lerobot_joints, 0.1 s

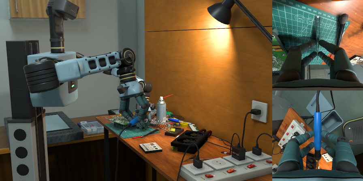R joints 121 81 -110 125 84 -94 -118, 420 -353 227, 21 -17 -96, -92 31 -25, 13, tips 18 -14 131, 19 15 130, -19 15 130, -19 -15 130. L joints 81 59 -102 102 -84 64 -8, 438 209 28, -8 -28 -96, 68 -72 15, 5, tips 19 10 131, 19 -11 131, -19 -9 131, -19 8 131. Torso joints 636. Base. Camera 437 -1431 517, -2 98 -17, 100 1 -1
{"right_j1.pos": 121.0, "right_j2.pos": 81.4, "right_j3.pos": -109.5, "right_j4.pos": 125.2, "right_j5.pos": 84.5, "right_j6.pos": -94.0, "right_j7.pos": -118.4, "right_grip.pos": 12, "right_thumb_x.pos": 18.4, "right_thumb_y.pos": -14.2, "right_thumb_z.pos": 130.7, "right_index_x.pos": 18.6, "right_index_y.pos": 14.9, "right_index_z.pos": 130.5, "right_middle_x.pos": -18.6, "right_middle_y.pos": 15.4, "right_middle_z.pos": 130.5, "right_ring_x.pos": -18.6, "right_ring_y.pos": -15.3, "right_ring_z.pos": 129.9, "left_j1.pos": 80.8, "left_j2.pos": 58.8, "left_j3.pos": -102.4, "left_j4.pos": 102.5, "left_j5.pos": -83.6, "left_j6.pos": 63.6, "left_j7.pos": -8.2, "left_grip.pos": 4, "left_thumb_x.pos": 18.6, "left_thumb_y.pos": 10.3, "left_thumb_z.pos": 131.2, "left_index_x.pos": 18.6, "left_index_y.pos": -10.8, "left_index_z.pos": 131.3, "left_middle_x.pos": -18.6, "left_middle_y.pos": -8.5, "left_middle_z.pos": 130.9, "left_ring_x.pos": -18.6, "left_ring_y.pos": 8.1, "left_ring_z.pos": 131.1, "t1.pos": 636.2, "forward.pos": 0.0, "left.pos": 0.0, "turn_left.pos": 0.0}

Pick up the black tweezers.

{"right_j1.pos": 121.0, "right_j2.pos": 81.4, "right_j3.pos": -109.5, "right_j4.pos": 125.2, "right_j5.pos": 84.5, "right_j6.pos": -94.1, "right_j7.pos": -118.3, "right_grip.pos": 0, "right_thumb_x.pos": 18.2, "right_thumb_y.pos": 8.9, "right_thumb_z.pos": 119.6, "right_index_x.pos": 17.6, "right_index_y.pos": -24.1, "right_index_z.pos": 102.4, "right_middle_x.pos": -19.6, "right_middle_y.pos": -23.6, "right_middle_z.pos": 104.5, "right_ring_x.pos": -19.6, "right_ring_y.pos": 23.6, "right_ring_z.pos": 100.0, "left_j1.pos": 80.8, "left_j2.pos": 58.8, "left_j3.pos": -102.4, "left_j4.pos": 102.5, "left_j5.pos": -83.6, "left_j6.pos": 63.6, "left_j7.pos": -8.2, "left_grip.pos": 0, "left_thumb_x.pos": 18.6, "left_thumb_y.pos": 7.8, "left_thumb_z.pos": 131.2, "left_index_x.pos": 18.6, "left_index_y.pos": -7.8, "left_index_z.pos": 131.3, "left_middle_x.pos": -18.6, "left_middle_y.pos": -1.1, "left_middle_z.pos": 128.4, "left_ring_x.pos": -18.6, "left_ring_y.pos": 0.7, "left_ring_z.pos": 128.6, "t1.pos": 636.2, "forward.pos": 0.0, "left.pos": 0.0, "turn_left.pos": 0.0}
